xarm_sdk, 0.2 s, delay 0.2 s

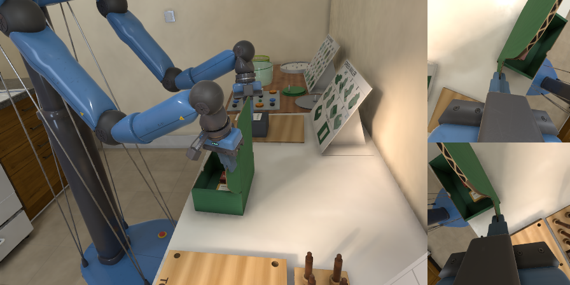R 613 -244 1005, 9 30 -95, 95 -30 -1, 2. L 614 56 1007, 8 -29 -95, -96 -29 1, 2. Base. Camera 790 -878 1426, -28 84 -47, 96 26 -11
right.set_servo_cartesian([612.6, -243.9, 1005.2, -179.5, -17.9, 72.3])
right.set_gripper_position(16)
left.set_servo_cartesian([614.1, 55.9, 1007.0, 179.6, -17.7, -73.0])
left.set_gripper_position(16)
base.move(0.0, 0.0, 0.0)

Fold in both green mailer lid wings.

right.set_servo_cartesian([591.8, -234.0, 1004.8, -180.5, -18.6, 47.3])
right.set_gripper_position(0)
left.set_servo_cartesian([592.7, 46.4, 1006.6, 180.5, -18.6, -47.8])
left.set_gripper_position(1)
base.move(0.1, 0.0, 0.0)
